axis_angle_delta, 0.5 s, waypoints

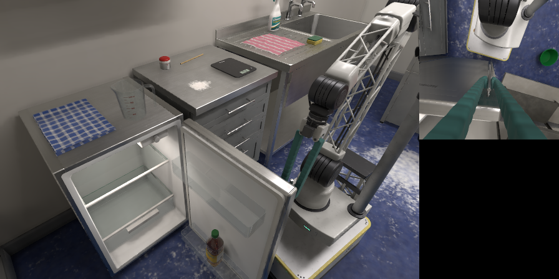R 371 50 616, 21 5 -98, -16 99 1, 12. Camera 999 417 1414, -43 -64 -63, -83 56 0

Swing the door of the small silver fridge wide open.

position: -1.8 -0.9 0.1; rotation: -0.46 0.31 0.83 1.8; gripper: 4.5
